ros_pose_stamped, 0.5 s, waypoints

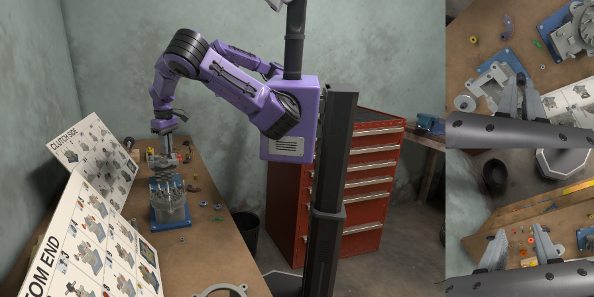R 420 -330 318, 0 0 -100, -39 92 0, 42. L 484 126 177, 1 0 -100, 23 97 0, 13. Base. Camera 1 1001 534, 27 -90 -34, -96 -28 -1
right_pose: {position: {x: 0.4198, y: -0.3295, z: 0.3178}, orientation: {x: -0.201, y: 0.980, z: 0.000, w: 0.000}}
right_gripper: {position: 0.0417}
left_pose: {position: {x: 0.4843, y: 0.1256, z: 0.1767}, orientation: {x: 0.115, y: 0.993, z: 0.000, w: 0.005}}
left_gripper: {position: 0.0132}
base: {forward: 0.0000, left: 0.0000, turn_left: 0.000}

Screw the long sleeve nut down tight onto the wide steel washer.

right_pose: {position: {x: 0.4195, y: -0.3294, z: 0.3177}, orientation: {x: -0.201, y: 0.980, z: 0.000, w: 0.000}}
left_pose: {position: {x: 0.4269, y: 0.2532, z: 0.1846}, orientation: {x: -0.229, y: 0.973, z: 0.001, w: 0.001}}
left_gripper: {position: 0.0000}
base: {forward: 0.0000, left: 0.0000, turn_left: -0.001}
